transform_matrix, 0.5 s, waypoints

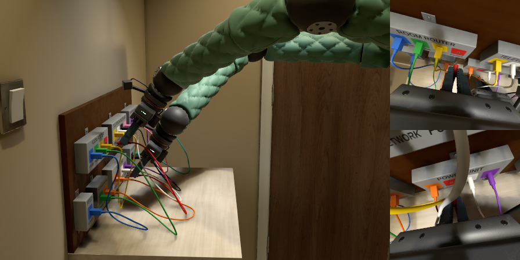R 997 -29 898, 60 -1 -80, -2 -100 0, 10. L 999 104 1035, 60 -1 -80, -2 -100 0, 10. Base. Camera 759 1258 1300, 4 -98 -20, -100 -4 0
right matrix: 0.798 -0.018 0.602 0.997 -0.013 -1.000 -0.012 -0.029 0.602 0.002 -0.798 0.898; gripper: 0.010
left matrix: 0.797 -0.021 0.603 0.999 -0.019 -1.000 -0.011 0.104 0.603 -0.002 -0.798 1.035; gripper: 0.010
base: 0.000 0.000 0.000

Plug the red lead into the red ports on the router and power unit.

right matrix: 0.799 -0.018 0.602 1.019 -0.013 -1.000 -0.012 -0.029 0.602 0.002 -0.799 0.899; gripper: 0.000
left matrix: 0.798 -0.021 0.603 1.021 -0.019 -1.000 -0.011 0.103 0.603 -0.003 -0.798 1.034; gripper: 0.000
